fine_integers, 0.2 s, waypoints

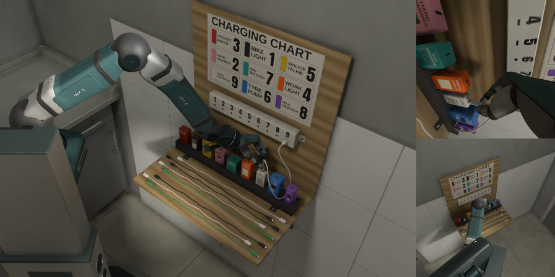R 163 -663 994, -40 -54 -74, 78 -62 3, 0, tips 15 36 124, 16 57 126, 6 44 74. Base. Camera -812 -488 1989, 74 0 -67, 0 -100 0
16276,-66277,99377,23942,11309,-9053,0,1491,3578,12442,1604,5689,12577,621,4371,7433,0,0,0

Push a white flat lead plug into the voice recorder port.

16278,-66281,99381,23937,11315,-9044,0,1491,3778,12442,1604,5589,12577,621,4271,7433,-1,0,1
